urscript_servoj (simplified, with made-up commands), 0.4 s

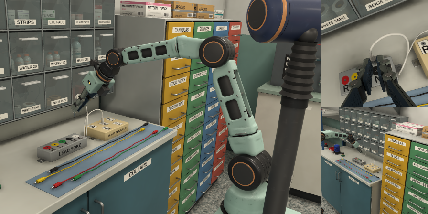R joints 7 20 15 86 -7 35 11, 707 66 1052, 65 9 -76, 2 -100 -10, 11. Torso joints 218. Base. Camera -214 887 1431, 52 -80 -29, -83 -56 6
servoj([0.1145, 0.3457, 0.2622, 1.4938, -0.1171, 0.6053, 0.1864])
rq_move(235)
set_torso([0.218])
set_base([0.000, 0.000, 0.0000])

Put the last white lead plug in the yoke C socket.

servoj([0.0625, 0.4073, 0.2034, 1.5860, -0.2319, 0.4578, 0.2015])
rq_move(255)
